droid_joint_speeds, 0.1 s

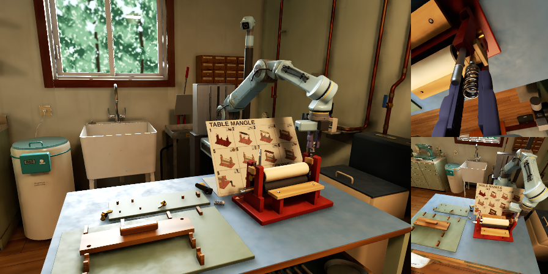R joints -5 49 -3 59 -23 86 -12, 708 48 210, 0 0 -100, 18 98 0, 16. Torso joints 576. Base. Camera 1431 -645 454, -91 34 -23, 34 94 1

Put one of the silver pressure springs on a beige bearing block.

[0.03, 0.01, 0.03, 0.09, 0.08, -0.14, 0.04, 1.00, 0.000, 0.000, 0.000, 0.00]
